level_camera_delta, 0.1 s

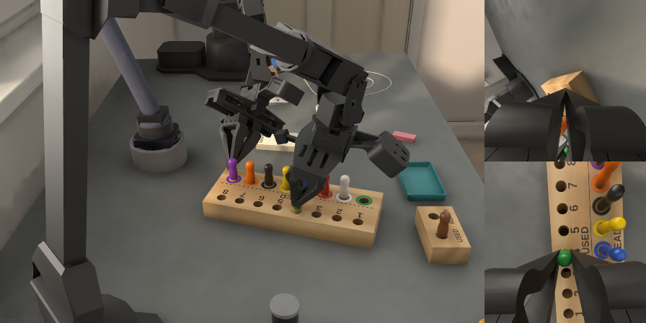R 62 441 601, -24 97 8, 35 0 94, 12. L -39 452 722, -27 65 -71, 70 64 32, 0. Camera 494, -3 53 85, 100 5 0

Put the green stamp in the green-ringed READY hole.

R501482500501500500490 L500500500500500500500
